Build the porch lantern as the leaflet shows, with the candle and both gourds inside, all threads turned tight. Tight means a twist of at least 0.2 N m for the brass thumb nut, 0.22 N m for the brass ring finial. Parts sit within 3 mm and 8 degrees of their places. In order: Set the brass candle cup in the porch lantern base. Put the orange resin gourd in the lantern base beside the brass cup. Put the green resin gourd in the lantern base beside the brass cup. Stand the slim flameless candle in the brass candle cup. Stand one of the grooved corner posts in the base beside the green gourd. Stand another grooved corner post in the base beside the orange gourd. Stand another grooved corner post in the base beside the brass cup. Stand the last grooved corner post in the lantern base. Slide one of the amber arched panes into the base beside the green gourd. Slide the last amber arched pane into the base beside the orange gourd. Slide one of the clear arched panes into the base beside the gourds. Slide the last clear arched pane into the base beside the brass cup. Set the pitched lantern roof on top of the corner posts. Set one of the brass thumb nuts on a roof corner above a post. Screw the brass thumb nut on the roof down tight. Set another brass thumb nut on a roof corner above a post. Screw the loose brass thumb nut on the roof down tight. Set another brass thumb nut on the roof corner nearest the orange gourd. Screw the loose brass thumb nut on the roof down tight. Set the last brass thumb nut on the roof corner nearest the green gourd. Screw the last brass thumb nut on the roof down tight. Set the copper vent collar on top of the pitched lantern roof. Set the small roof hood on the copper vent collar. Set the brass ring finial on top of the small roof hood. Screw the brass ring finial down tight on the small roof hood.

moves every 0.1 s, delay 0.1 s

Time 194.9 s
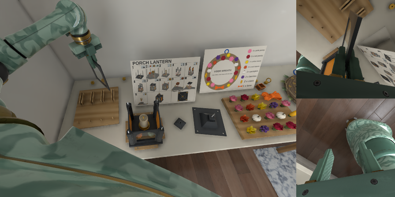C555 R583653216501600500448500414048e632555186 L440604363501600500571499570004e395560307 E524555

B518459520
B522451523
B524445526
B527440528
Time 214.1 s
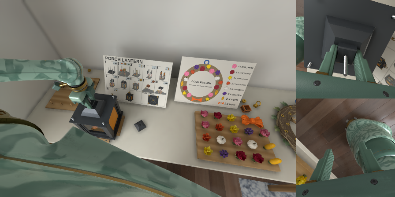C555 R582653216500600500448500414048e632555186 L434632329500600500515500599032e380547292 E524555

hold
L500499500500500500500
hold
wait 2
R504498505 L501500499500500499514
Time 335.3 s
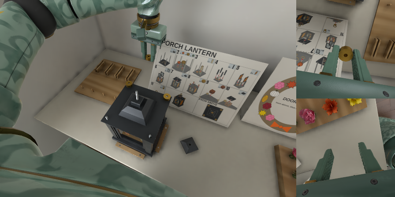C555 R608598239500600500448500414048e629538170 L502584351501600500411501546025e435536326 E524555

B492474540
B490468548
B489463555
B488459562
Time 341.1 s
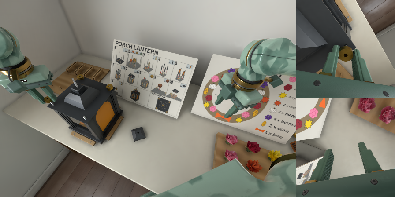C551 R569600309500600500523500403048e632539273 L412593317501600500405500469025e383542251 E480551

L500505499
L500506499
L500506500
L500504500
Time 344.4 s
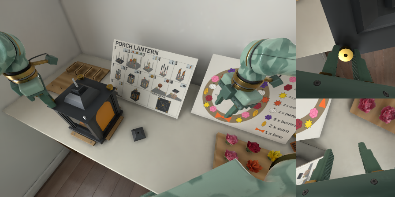C551 R569600309500600500523500403048e632539273 L412597317499600501555501417025e390566252 E480551

L502501499500516499500
hold
hold
L500499499500497500500
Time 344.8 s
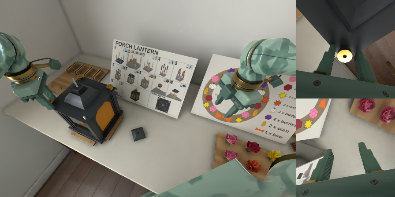C551 R569600309500600500523500403048e632539273 L412597317500600501530501405036e391568252 E480551

L500499500500485500500
L500499500500471500500
L500500500499458500500
L500500500499450500500e494489499
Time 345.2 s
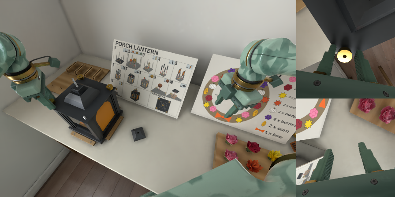C551 R569600309500600500523500403048e632539273 L412597317500600500550500413036e390566252 E480551

L499499500500446500500
L500499500500445500500
L500499500499446500500
L500500500499445500500
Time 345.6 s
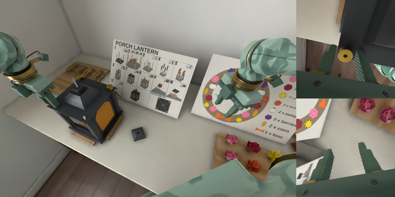C551 R569599309500600500523500403048e632539273 L412597317500600500595500470036e388561252 E480551

L500499500500446501500
L500499499500446501500
L500499499500445500500
L500499500499446500500e498491500
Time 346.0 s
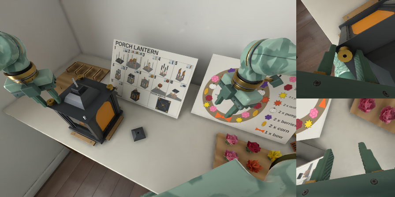C551 R569599309500600500523500403048e632539273 L412597317499600500592501538036e385555251 E480551

L500499500499446500500
L500500500499447500500
L500500499500445500500
L500499499500446500500
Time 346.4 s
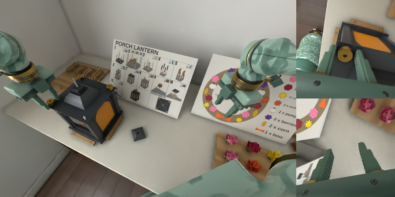C551 R569599309500600500523500403048e632539273 L412597317500600499529501596036e384551251 E480551

L500499500500446500500
L500499500499445500500
L500499499499446500500
L500499499499445500500
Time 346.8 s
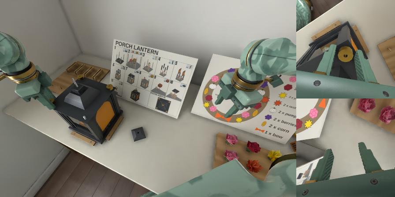C551 R569599309500600500523500403048e632539273 L412597317500600500452500588036e384545251 E480551

L500500500500445500500
L500500500500446500500
L500499500500446500500
L500499500499446500500
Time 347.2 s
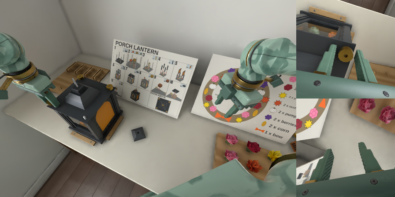C551 R569599309500600500523500403048e632539273 L412597317500600500404500527036e383540251 E480551

L501499499499445500500
L501499499500445500500
L500499500500446500500
L499499500500445500500
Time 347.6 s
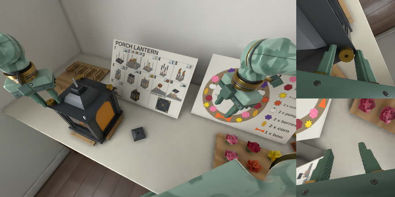C551 R569599309500600500523500403048e632539273 L412597317500600500413500451036e384535251 E480551

L500500500500445500500
L500500499500447500500
L500499499500458500500
L500499500500471500500
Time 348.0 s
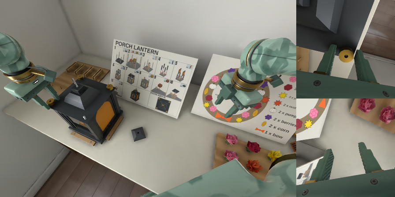C551 R569599309500600500523500403048e632539273 L412597317500600500473500404036e384530251 E480551

L500499500500485500500
L500499500
hold
hold
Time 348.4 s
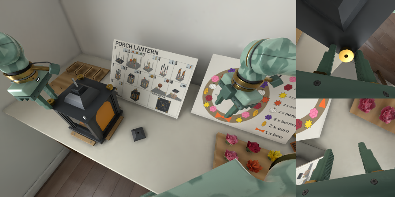C551 R569599309500600500523500403048e632539273 L412597317500600501501501400036e385528252 E480551

L501499499500500500483
L501499499500502500500
L501499499500514500500
L501499499500529500500
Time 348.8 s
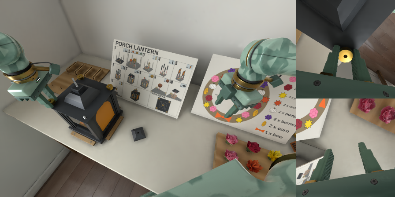C551 R569599309500600500523500403048e632539273 L412597317500600501500501400023e385529252 E480551

L501499499500542500494
L501499499500550499500
L501499500500554499500
L501499500501555499500
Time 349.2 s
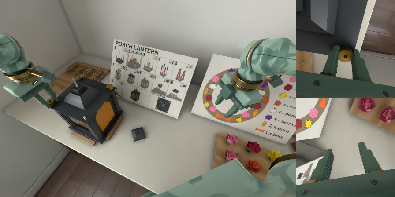C551 R569599309500600500523500403048e632539273 L413597317500600500448500415023e384532251 E480551

L501499500501554499500
L501499500501554500500
L502499500501555500500
L502499500501555499500
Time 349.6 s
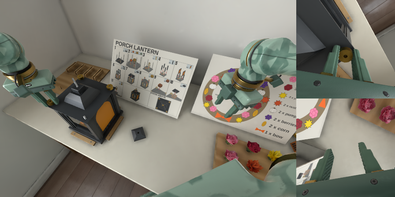C551 R569599309500600500523500403048e632539273 L412597317500600500403500478023e383538251 E480551

L502499500500554499500
L502499500501554499500
L502500500501555499500
L502500500500555499500
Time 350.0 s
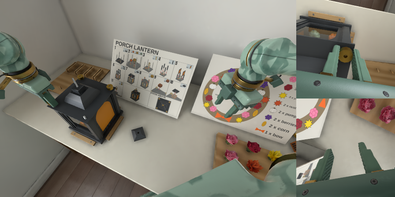C551 R569599309500600500523500403048e632539273 L412597317500600500416500554023e383543251 E480551

L503500500500555499500
L503500499501555499500
L503500499501555499500
L503500499500555499500
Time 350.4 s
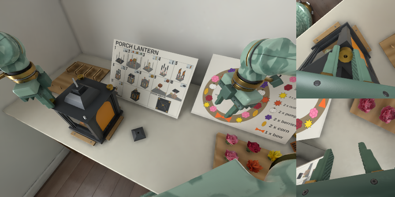C551 R569599309500600500523500403048e632539273 L412597317499600500479500598023e384547251 E480551

L503500499500554499500
L503500499500554499500
L503500499500554499500
L503500498500555499500
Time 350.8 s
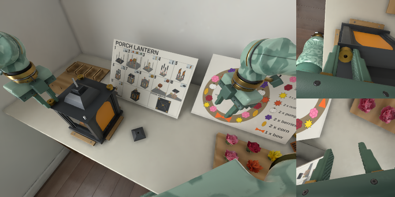C551 R569599309500600500523500403048e632539273 L412597317499600500555501584023e385552251 E480551

L503500498501555499500
L503500498500555498500
L503500498500555499500
L503500498500555499500
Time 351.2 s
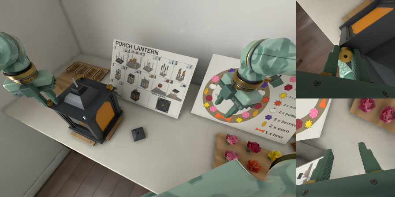C551 R569599309500600500523500403048e632539273 L412597317499600500595501530023e386557251 E480551

L502500498500555499500e507517501
L502500498500554499500
L502500498500555499500
L502500498500553498500
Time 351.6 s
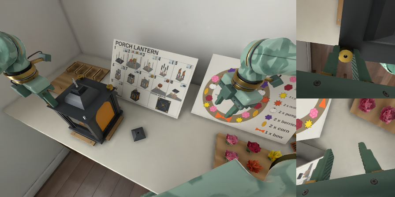C551 R569599309500600500523500403048e632539273 L412597317499600500588501453023e389563252 E480551

L502500498500542498500
L502500498500530499513
L502500498500516499500
hold
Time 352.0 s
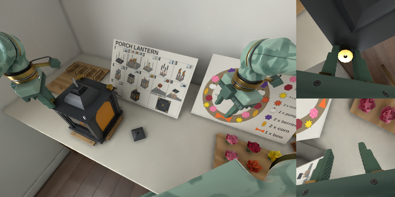C551 R569599309500600500523500403048e632539273 L412597317500600500539501408026e391567252 E480551

hold
L500500500500497500500
L500499500500486500500
L500499499500472500500e497495499
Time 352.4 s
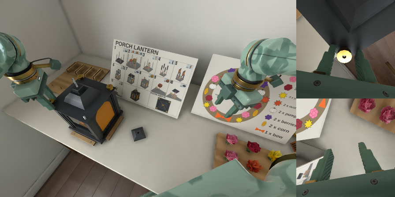C551 R569599309500600500523500403048e632539273 L413597317500600500532500405036e391568252 E480551

L499500499499458501500
L500500500499450501500
L500499500500446500500
L500499500500446500500
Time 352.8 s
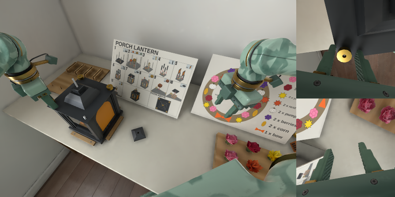C551 R569600309500600500523500403048e632539273 L413597317499600500576500435036e389564252 E480551

L500499500500446500500
L500499500499445500500e496489499
L500499499499446500500
L500499499500446500500
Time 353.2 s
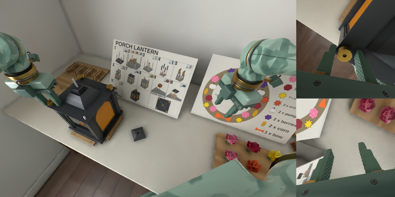C551 R569600309500600500523500403048e632539273 L413597317500600500600500509036e387558251 E480551

L500500499500446501500
L500499500499446500500
L500499500499446500500
L500499500499446500500
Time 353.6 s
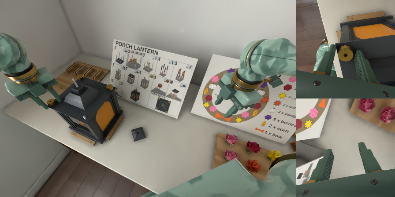C551 R569600309500600500523500403048e632540273 L413597317500600500564500577036e385553251 E480551

L500499499500446500500
L500499499500445500500
L500500499499446500500
L500500500499446500500
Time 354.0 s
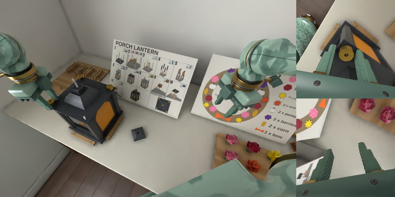C551 R569600309500600500523500403048e632539273 L413597317500600500490500600036e384548251 E480551

L500499500499445500500
L500499500499446500500
L500499500500446500500
L500499500500446500500
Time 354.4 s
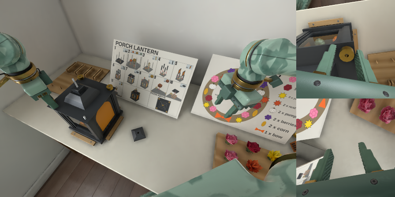C551 R569600309500600500523500403048e632539273 L413597317500600500422501563036e383543251 E480551

L500499499499446500500
L500499499499446500500
L500499500500446500500
L500500500500446500500
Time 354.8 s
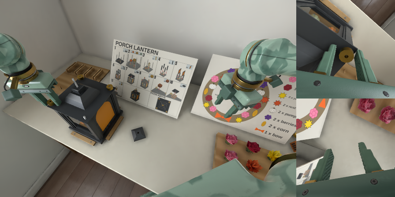C551 R569600309500600500523500403048e632539273 L413597317500600500401500490036e383538251 E480551

L500500499499446500500
L500499499499447500500
L500499500500458500500
L500499500500470500500
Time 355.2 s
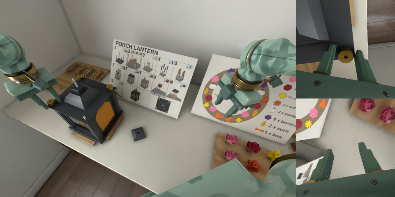C551 R569600309500600500523500403048e632539273 L413597317500600500436500423036e384533251 E480551

L500499499500485500500
L500499499500495500500
L500500500
hold
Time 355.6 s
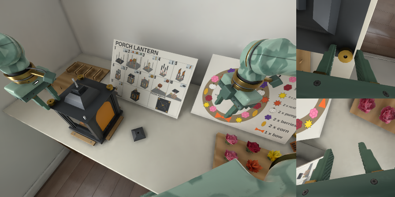C551 R569600309500600500523500403048e632539273 L412597317500600500460500408036e384531251 E480551

L500500500500500500483
hold
L500499500500502500500
L500499500500514500500
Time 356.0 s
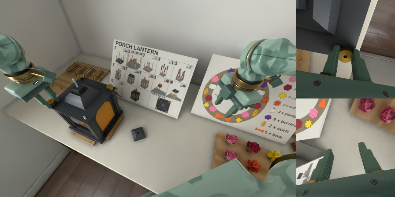C551 R569600309500600500523500403048e632539273 L412597317500600500460500408023e384531252 E480551

L500499500501529500494
L500499500501542500500
L500499500501550500500
L501499501501554499500
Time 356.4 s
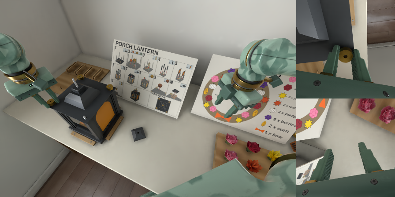C551 R569600309500600500523500403048e632539273 L412597317500600500424500436023e384534251 E480551

L501499501501554499500
L501499501501554499500
L501499501501554499500
L501499501501555499500
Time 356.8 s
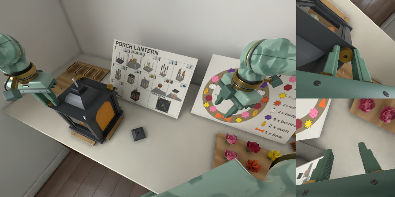C551 R569600309500600500523500403048e632539273 L412597317500600500400500508023e383539251 E480551

L501499501501555499500
L502499501501555499500
L502499500501554499500
L502499500501555499500
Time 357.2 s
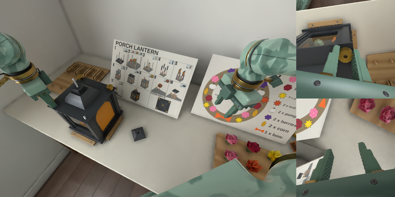C551 R569600309500600500523500403048e632539273 L412597317500600499436500577023e384544251 E480551

L502499500501554499500
L502499500501554499500
L503499500501555499500
L503499500501555499500
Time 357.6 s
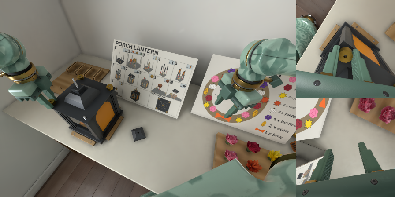C551 R569600309500600500523500403048e632539273 L412597317500600499509501600023e384549251 E480551

L503499500501555499500
L502499499501554499500
L502499499501555499500
L502499499501555499500
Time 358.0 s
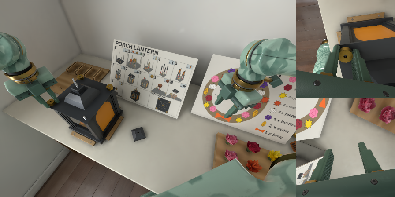C551 R569600309500600500523500403048e632539273 L412597317499600499571501571023e385553251 E480551

L502499499501554499500e505517500
L502500499501554499500
L502500499501555499500
L502500499501555499500
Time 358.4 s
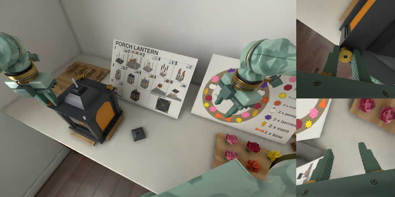C551 R569600309500600500523500403048e632539273 L412598317499600500599501490023e387559252 E480551

L502500498500554499500
L501500498500554499500
L501500498500553499500
L501500499500542499500e508514502
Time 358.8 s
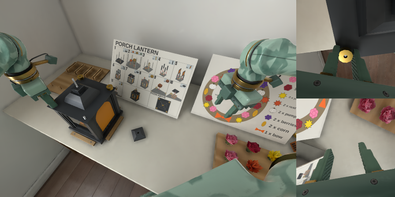C551 R569600309500600500523500403048e632539273 L412598317499600500563501423023e389564252 E480551

L501500499500530499513
L501500499500516499500
hold
L500500499500501500500
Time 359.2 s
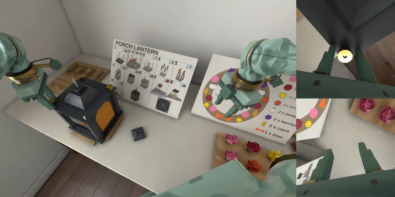C551 R569599309500600500523500403048e632539273 L412597317500600500531500405036e392568253 E480551

L500499500500498500500
L500499500500485500500
L500499500500471500500
L500500499500458500500
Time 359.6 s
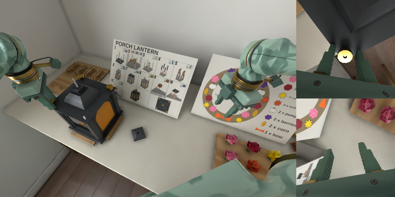C551 R569600309500600500523500403048e632539273 L412597317500600500544500410036e391568252 E480551

L500499499500450500500
L500499499499446500500
L500499500499445500500
L500499500500445500500e495489499
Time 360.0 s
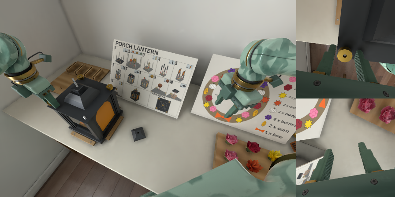C551 R569600309500600500523500403048e632539273 L412597317500600500592500462036e388562252 E480551

L500499500500445501500
L500499499499444501500
L500499500499445500500
L500499500500446500500
